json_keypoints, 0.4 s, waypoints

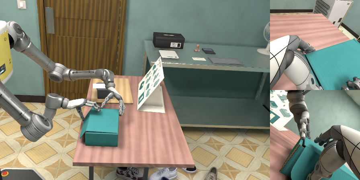R 548 80 78, 65 -2 -76, 76 -1 65, 103, tips 9 -7 134, 25 110 135, 6 112 135, -12 113 132. L 670 108 89, -32 -63 -70, -94 27 18, 104, tips 9 10 132, 25 -113 135, 6 -113 135, -11 -113 132. Base. Camera 666 -1244 922, 9 89 -45, 99 -6 8
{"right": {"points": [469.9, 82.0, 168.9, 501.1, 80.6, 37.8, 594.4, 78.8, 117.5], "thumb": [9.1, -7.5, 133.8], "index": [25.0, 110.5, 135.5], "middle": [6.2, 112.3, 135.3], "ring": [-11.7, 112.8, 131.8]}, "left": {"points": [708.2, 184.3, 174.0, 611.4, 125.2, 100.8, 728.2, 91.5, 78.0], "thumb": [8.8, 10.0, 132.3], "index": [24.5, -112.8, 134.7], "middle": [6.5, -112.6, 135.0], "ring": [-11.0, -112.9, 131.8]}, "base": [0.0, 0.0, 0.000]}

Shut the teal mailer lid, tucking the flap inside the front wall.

{"right": {"points": [474.4, 80.6, 156.3, 509.3, 79.4, 25.8, 600.8, 76.5, 109.0], "thumb": [8.1, -12.4, 131.4], "index": [25.1, 112.2, 134.7], "middle": [6.2, 111.9, 135.3], "ring": [-11.6, 112.7, 131.8]}, "left": {"points": [707.5, 184.1, 169.0, 617.8, 122.6, 93.8, 723.1, 92.5, 74.9], "thumb": [9.7, 5.4, 133.5], "index": [24.5, -113.0, 134.6], "ring": [-10.7, -113.6, 131.2]}, "base": [0.1, 0.1, 0.000]}
